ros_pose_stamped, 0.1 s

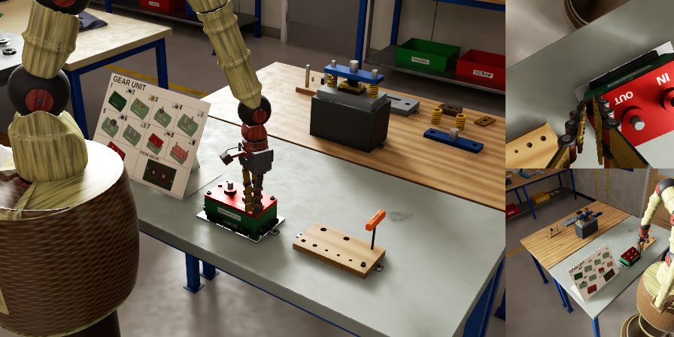R 444 -258 99, 0 -1 -100, 34 94 -1, 10. Base. Camera -575 -1124 981, 66 56 -50, 65 -76 0
pose: {position: {x: 0.4441, y: -0.2582, z: 0.0986}, orientation: {x: 0.175, y: 0.985, z: -0.003, w: 0.003}}
gripper: {position: 0.0100}
base: {forward: 0.0000, left: 0.0000, turn_left: 0.000}

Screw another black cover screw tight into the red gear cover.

pose: {position: {x: 0.4444, y: -0.2571, z: 0.0999}, orientation: {x: 0.097, y: 0.995, z: -0.003, w: 0.003}}
gripper: {position: 0.0250}
base: {forward: 0.0000, left: 0.0001, turn_left: 0.000}
